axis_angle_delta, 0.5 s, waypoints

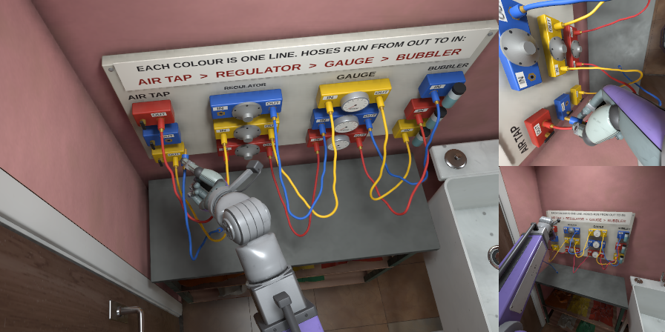R 712 167 439, 80 60 -5, 10 -22 -97, 0, tips 16 39 122, 16 61 122, 7 33 70, -8 29 64, -17 31 56. Base. Camera 327 128 1277, 38 -9 -92, -24 -97 0

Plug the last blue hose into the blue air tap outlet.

position: 5.5 0.5 -8.1; rotation: 0.87 0.34 -0.35 13.2; thumb: 0.4 2.7 -1.3; index: 0.5 -2.7 -1.0; middle: 0.0 0.0 0.0; ring: 0.0 0.0 0.0; little: 0.1 0.0 0.0
base: 0.0 0.0 0.0
